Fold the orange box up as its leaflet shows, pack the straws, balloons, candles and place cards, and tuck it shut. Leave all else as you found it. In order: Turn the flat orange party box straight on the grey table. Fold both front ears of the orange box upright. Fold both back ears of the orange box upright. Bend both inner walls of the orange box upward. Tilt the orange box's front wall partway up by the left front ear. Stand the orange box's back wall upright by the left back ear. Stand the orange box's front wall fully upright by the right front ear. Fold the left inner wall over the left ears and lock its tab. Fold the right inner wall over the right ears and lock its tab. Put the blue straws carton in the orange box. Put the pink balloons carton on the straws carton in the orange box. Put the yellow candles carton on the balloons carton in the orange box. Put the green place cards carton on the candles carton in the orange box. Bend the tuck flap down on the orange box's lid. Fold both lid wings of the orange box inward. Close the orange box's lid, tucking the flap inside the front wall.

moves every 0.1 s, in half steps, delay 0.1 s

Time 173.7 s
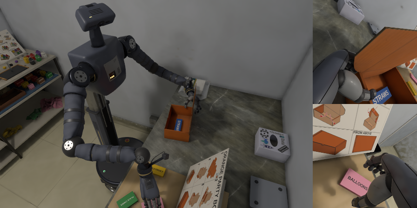C542 R488728337500600500528500404079t515500625i521593626m504594625r487594622l473591608e401674376 L550723485452525416412485545059t516490624i521417625m504416626r487416621l472414609e486697579

R500522494
R502502501
hold
hold
hold
R501514498t500504500i500497500m500495500r500495500l499495501
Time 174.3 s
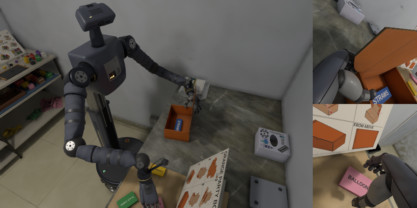C542 R488731336501600500528500404079t515500625i521593626m504594625r487594622l473591608e402675376 L550723485452525416412485545059t516490624i521417625m504416626r487416621l472414609e486697579

R499528496501502503500
R499536496t500504500i500497500m500495500
R501532496t500504500i500497500m500495500r500495500
R501520498t500504500i500497500m500495500r500495500
R501506498t500504500i500497500m500495500r500495500l499505498
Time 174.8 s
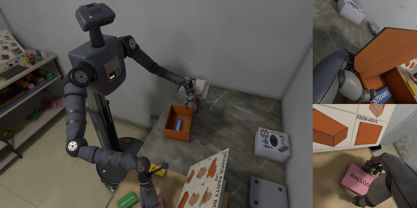C542 R488738336499600500527501404068t515505625i521589626m504587625r487587622l473583611e403677378 L550723485452525416412485545059t516490624i521417625m504416626r487416621l472414609e486697579

Rt500504500i500496500m500495500r500495500l499508498
Rt500504500m500495500r500495500
Rt500504500i500496500m500495500r500495500
Rt500504500i500496500m500495500r500495500 Lt491496500
Rt500499500i500496500m500500499r500495500
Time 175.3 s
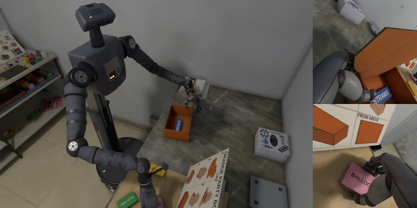C542 R488738335500600500527500404057t515509625i521584626m504580626r487580622l472591609e403677378 L550723485452525416412485545059t516490624i521417625m504416626r487416621l472414609e486697579

Ri500496500m500501500r500500499
R502494501i500495500r500501500
R503456503i500495500
R505418510500498500500i500499500e490468480
R514412534500490500500t500506500i500499500m500498500r500499500
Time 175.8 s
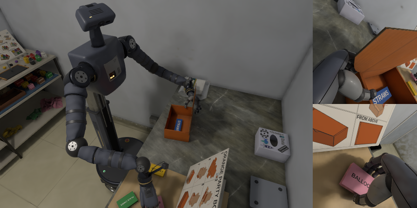C542 R488731336500600500527500404057t515507625i521578626m504581626r487579622l472591609e402674376 L550723485452525416412485545059t516490625i521417625m504416626r487416621l472414609e486697579

R522432565500484500500t501511499i500497499m500497499 Lt492496498
R530458586500480500500t501513499i499494499m500496499r500498500l500499500
R533478596499476502500t501511499i499493499
R536488601501474503500t500511499i499491499m500495499r500498500
R536490601502476501500l500498500e523510508
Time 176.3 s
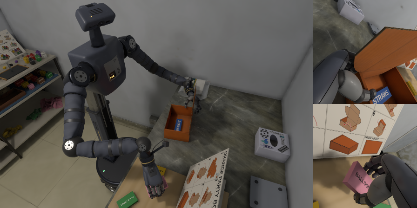C542 R494718356500600499544500410053t515511624i521579625m504579625r487577622l472590609e403674376 L550723485452525416412485545058t516490624i521417625m504416626r487416621l472414609e486697579

R536490601502476501500r500498500e527508509
R536488601500476500500i500491499
R536488601500476500500r500498500l500498500 Lt491497500
R536490601502474501500
R536490599502474501500
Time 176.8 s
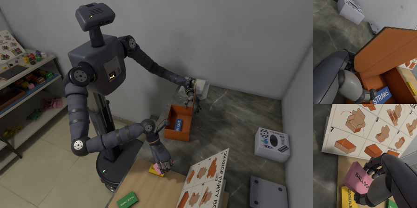C542 R503715384500600500563500422053t515510624i521578625m504579625r487575622l472586609e412678380 L550723485452525416412485545058t516490624i521417625m504416626r487416621l472414609e485697579

R536490601500476500500i500492499r500498499l500498500e547510522
R536490601500476500500e549510523
R534492600500476500500e550510527
R534494600502476501500
R533496602502476501500l500498500
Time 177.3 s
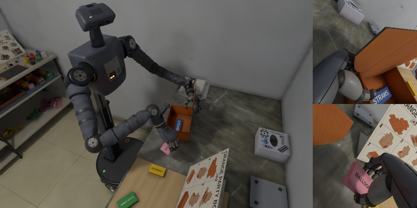C542 R512712411500600499579500439053t515510624i521578625m504579625r487573621l472584609e426681387 L550723485452525416412485545059t516490625i521417625m504416626r487416621l472414609e486697579

R533498602500476500500
R531500601500476500500
R531500601500476500500e551504543
R533500602500476500500l500498500e552500545
R534502600500476500500e551500549
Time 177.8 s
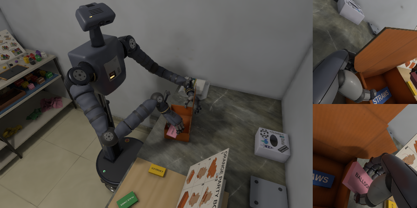C542 R521712439499600499591500458053t515510624i521578625m504579625r487573621l473582609e440683400 L550723485452525416412485545059t516490625i521417625m504416626r487416621l472414609e486697579

R532508599502476501500e546502551
R528532586503480499500
R522562567501484498500l500498500
R511588537
R504598512 Lt492497499
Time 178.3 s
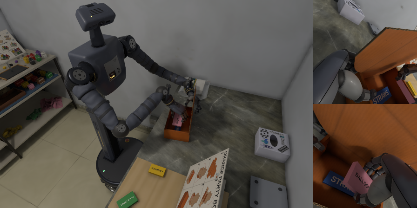C542 R528721461500600499597500476053t515510624i521578625m504579625r487573621l473579609e446687412 L550723485452525416412485545059t516490625i521417625m504416626r487416621l472414609e486697579

R500582500
R501552498t501512500l500498500e490510503
R501526498
Rt501509499i500494499m500498500r500501501
R497514497501500503500t501507500i500495500l500499500
